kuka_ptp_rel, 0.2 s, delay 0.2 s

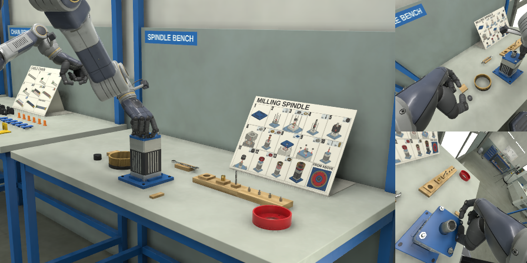R joints -22 43 -37 47 -2 -110 133, 477 -30 1009, 0 0 -100, 4 -100 0, 5, tips 15 32 105, 24 61 107, 6 44 64, -10 41 58, -22 41 52. L joints 76 38 -52 89 65 -86 -21, 463 353 1152, -8 -33 -94, -97 25 -1, 8, tips 18 -30 106, 18 -64 108, 6 -43 74, -10 -40 66, -21 -39 59. Torso joints 842. Base. Camera -478 -1222 1382, 70 68 -22, 70 -71 1

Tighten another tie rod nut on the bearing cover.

R: PTP_REL {A1 11.29, A2 -6.34, A3 -9.34, A4 11.63, A5 -4.63, A6 10.04, A7 -19.13}
R: GRIP(4.3)
R: SET_thumb({thumb_x 0.6, thumb_y 2.0, thumb_z 0.8})
R: SET_index({index_x -2.0, index_y -3.3, index_z -0.2})
R: SET_middle({middle_x 0.0, middle_y -0.2, middle_z 3.9})
R: SET_ring({ring_x 0.1, ring_y 0.1, ring_z 5.1})
R: SET_little({little_x -0.4, little_y -0.3, little_z 1.8})
L: PTP_REL {A1 -0.03, A2 -0.03, A3 -0.01, A4 -0.26, A5 0.00, A6 0.13, A7 -0.20}
L: GRIP(8.6)
SET_torso({t1 0.9})
